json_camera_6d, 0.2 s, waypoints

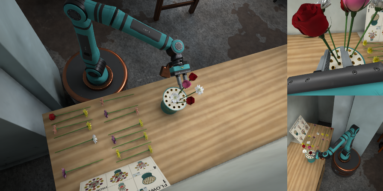R 229 -50 1056, 23 97 2, -88 22 -41, 28. Base. Camera 1968, 11 -37 -92
{"arm": {"position": [0.229, -0.050, 1.056], "rotation": [0.406, -0.075, -0.911, -0.885, 0.219, -0.412], "gripper": 0.028}, "base": [0.000, 0.000, 0.000]}

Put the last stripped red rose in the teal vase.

{"arm": {"position": [0.226, -0.061, 1.058], "rotation": [0.400, -0.081, -0.913, -0.886, 0.220, -0.408], "gripper": 0.028}, "base": [0.000, -0.001, 0.000]}
